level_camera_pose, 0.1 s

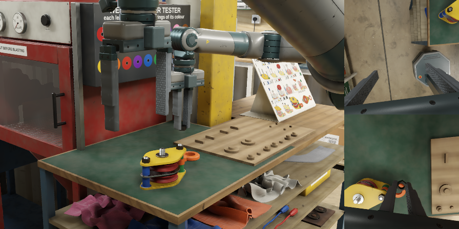R 36 351 1248, 0 100 0, 80 0 60, 23. L -57 192 738, 0 100 0, 58 0 81, 128. Base. Camera 474, 0 25 97, 100 -2 0
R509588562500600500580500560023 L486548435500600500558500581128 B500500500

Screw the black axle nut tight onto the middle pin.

R503588547500600500542500591014
